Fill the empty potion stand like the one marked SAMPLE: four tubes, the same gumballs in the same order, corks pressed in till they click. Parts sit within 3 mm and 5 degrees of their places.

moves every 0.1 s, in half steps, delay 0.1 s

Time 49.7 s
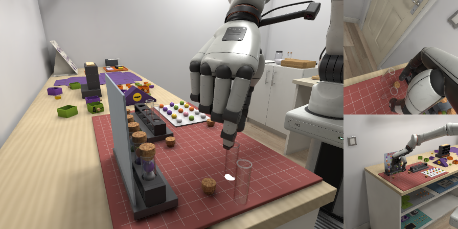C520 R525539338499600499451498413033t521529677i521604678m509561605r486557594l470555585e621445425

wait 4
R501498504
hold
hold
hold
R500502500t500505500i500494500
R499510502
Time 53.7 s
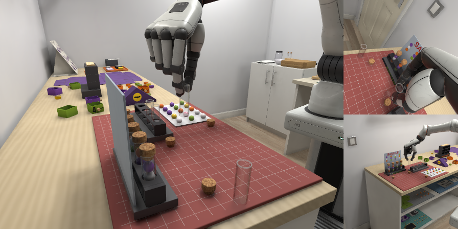C520 R502524371500600499451499413008t521545676i522584678m509564589r485560580l469560572e612447433

R441480584
R441478584
R441480584503502499500
R444492583
R448508576
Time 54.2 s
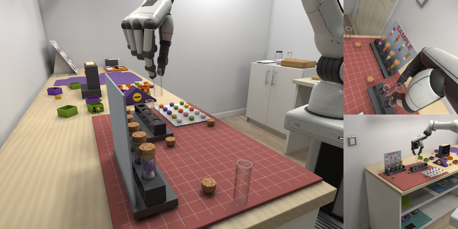C520 R485519395500600501451501413008t521545676i522584678m509564589r485560580l469560572e600454439

R457532560502500501500
R472550541
R487556521502500501500
R498544508
R502530501
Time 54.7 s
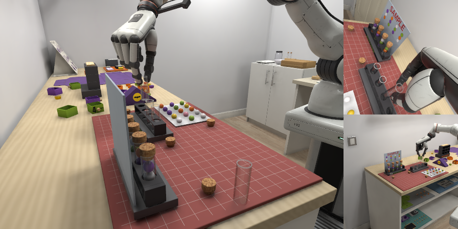C520 R475528410501600502451502413008t521545676i522584678m509564589r485560580l469560572e590462443

R502516501
hold
R503500499
hold
hold
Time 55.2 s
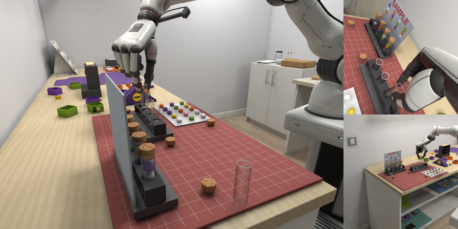C520 R474533410501600502451502413008t521545676i522584678m509564589r485560580l469560572e590462443

hold
hold
hold
R504498499
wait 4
R504500501497500501500
R504504501
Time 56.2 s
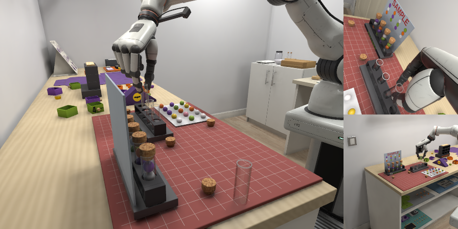C520 R475533410501600502451502413008t521545676i522584678m509564589r485560580l469560572e590462443

R504508501497500501500
R502510501
R502510501
R503510499
R503510499
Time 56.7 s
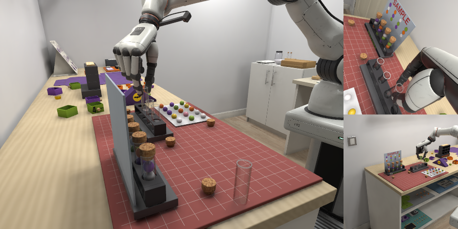C520 R475536410500600501451500413008t521545676i522584678m509564589r485560580l469560572e590462444

R502508501
R502508501
R504508501
R504510501
R502508501
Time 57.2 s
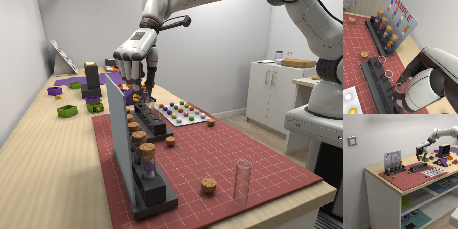C520 R475539410500600501451500413008t521545676i522584678m509564589r485560580l469560572e590462444

R502510501
R503510499
R503508499
R503508499
hold
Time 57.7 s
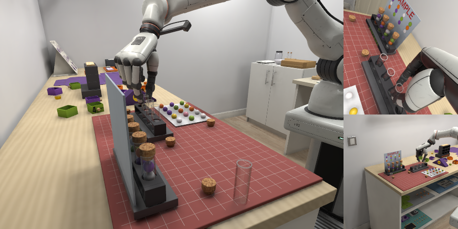C520 R475542410500600501451501413008t521545676i522584678m509564589r485560580l469560572e589462443

R502500501
Rt503512497i502489497r500501499
hold
Rt501509498i501492498
R502498501t500503499i500497499
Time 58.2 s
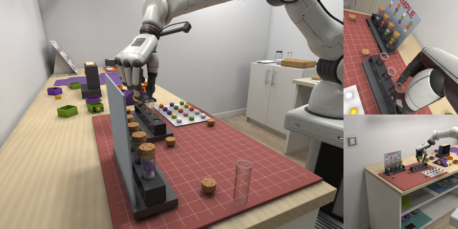C520 R475543410500600501451500413008t522545676i523584678m509564589r486561579l469560572e589462443

Rt499499500i499500500r500499500
Rt499499500i500501500
R503496499t500498500i500502500
R503486499t500498500i500502500
R503474499t500494500i499507500m500499503r500500502l500499502
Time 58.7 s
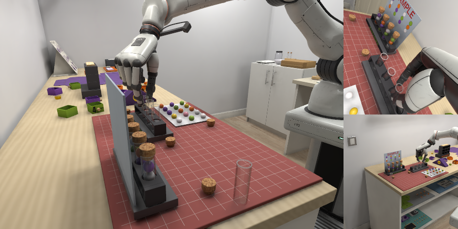C520 R475543410500600501451501413012t522542677i522586678m509564589r486560580l469560572e589462443

R504456499t500490500i499512500r500499505l501496504
R509446492t500487500i499515500m500500507l500499506
R519446473t500492500m500497508r500498509l502497506
R531456451m500499510l501499507
R545472428m500500508r500501505l501499506
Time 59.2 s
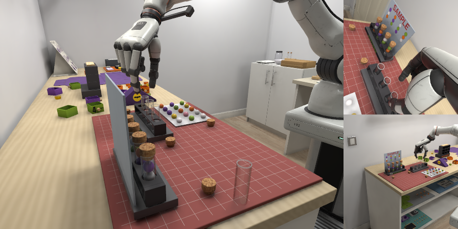C520 R477531405500600500451500413032t521529677i521603678m509561598r486558588l470556579e592460443

R553490414m500500503r500500503l500500503
R557498409499500502500m499500503r500500502l500500502
R557500409r500499502
R556498411m500501502
R557498409498500499500
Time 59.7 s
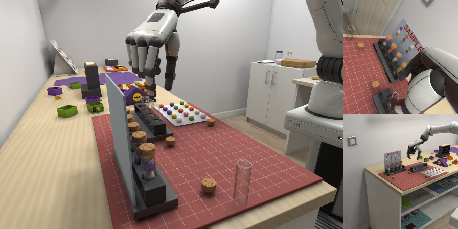C520 R491529382499600501451500413033t521528677i521604679m509561604r486558593l469555585e603452436

R554498412
R554498412
R556500411497498501500
R557498409
R557498409496500499500
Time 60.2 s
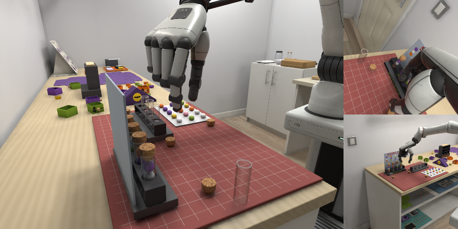C520 R506529356499600500451499413033t521528677i521604679m509562605r486557593l469555585e612448429

R554498412
R554498412
R553500414
R549508421497500501500
R543518432
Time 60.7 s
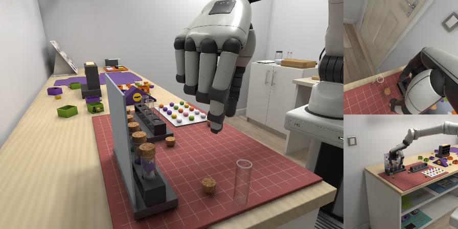C520 R520530331499600499451499413033t521528677i521604679m509562605r486557593l469555585e617447422

R529530455
R516538476
R506534494
R502522501
R499506502
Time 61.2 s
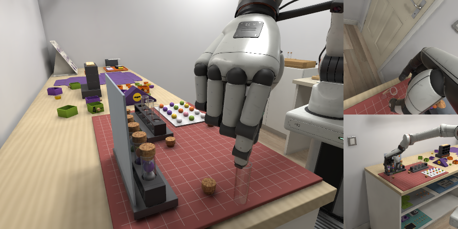C520 R526538322499600499451499413033t521528677i521604679m509562605r486557593l469555585e617449418

hold
hold
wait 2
R501498504
R499498504
R499498504
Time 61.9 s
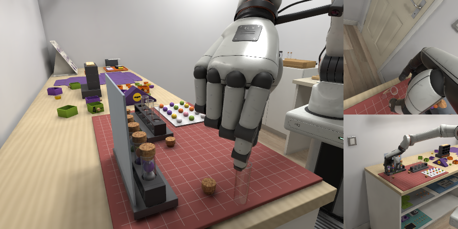C520 R526539322499600498451498413033t521528677i521604679m509562605r486557593l469555585e617449418

hold
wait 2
R502502501t500505500i500493499
R502510501
R501520503t500505500i500494500
R501526503t500504500i500496500
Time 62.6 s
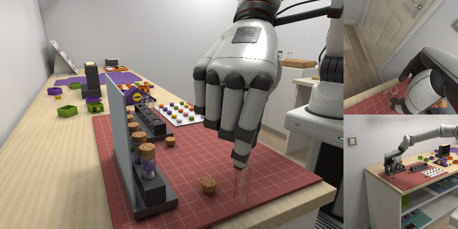C520 R525540322499600498451498413027t521532677i521599678m509562605r486557593l469555585e617449418

R499526502t500504500i500496500
R500522500t500504500i500495500
R501514503t500504500i500495500
R501506503t500504500i500495500
R501502503t500504500i500495500
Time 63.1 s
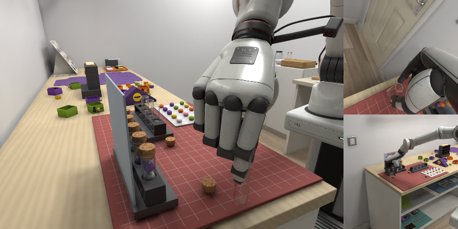C520 R525547322499600498451498413018t522538677i522593678m509562605r486557593l469555585e615450416

Rt499504500i500495500
Rt499504500i500495500
Rt500504500i501494500
Rt500505500i500494500
Rt501504499i501496499l501500499
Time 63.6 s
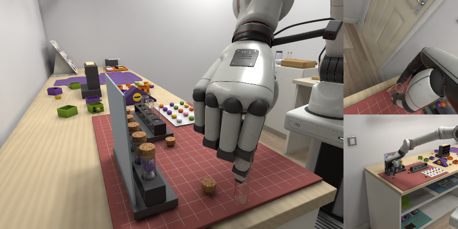C520 R525547322499600498451498413009t521543677i522586679m509562605r486557593l469555585e615450416

Rt501509497i501492496m500500496r500500496l501501497
Rt501513496i502488495l501501496
Rm500500495r500500496l501501496
Rm500500495r500500496l501501496
R501494503r500500496
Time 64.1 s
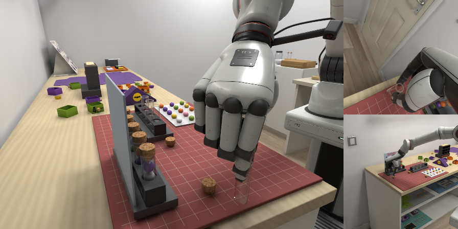C520 R525547322499600498451498413007t521545676i522584678m509562601r486557589l470556581e615450416

R501484503m500500496r500501496l500501497
R499468504m500500496r500501496l500501497
R495444509
R492422518m500500496r499501496l500501497
R481414540
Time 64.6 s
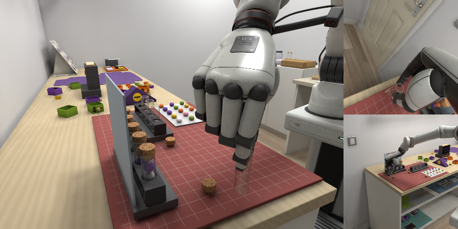C520 R525541323499600498451498413007t521545676i522584678m509563595r486558583l470558575e617449418

R470424560m500500496r499501497l500501498
R457448579m500501497r500502498
R450470587
R446486594
R447492596503500499500
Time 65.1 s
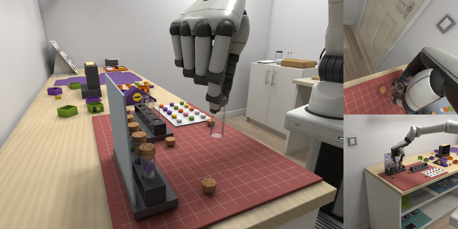C520 R516524340499600498451497413008t521545676i522585678m510564590r486560580l469559573e617446425

R447494598
R448494595503500499500
R448496595
R446496594503500499500
R448494595
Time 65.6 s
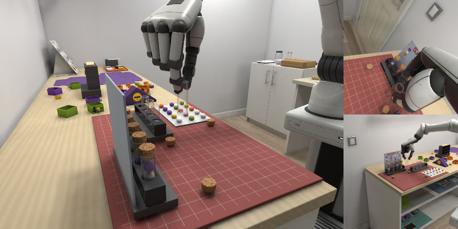C520 R501522366499600499451498413008t521545676i522585678m510564589r486560579l469559573e611448432

R448494595
R449494593
R449496593504500499500
R448496595
R449494591
